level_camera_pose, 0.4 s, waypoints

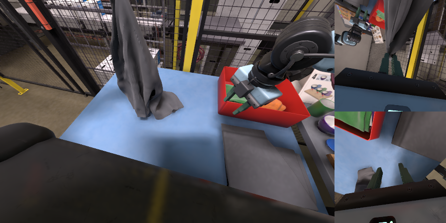R 227 302 244, -7 99 12, 36 14 -92, 45. L -137 22 401, 88 42 22, -24 0 97, 9. Base. Head 14 54. Camera 499, 0 81 58, 100 0 0
R557575311493599512536514408045 L466506350588542522476500597009 B500500500 E500500

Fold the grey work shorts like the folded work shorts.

L466505350588541521476500597005
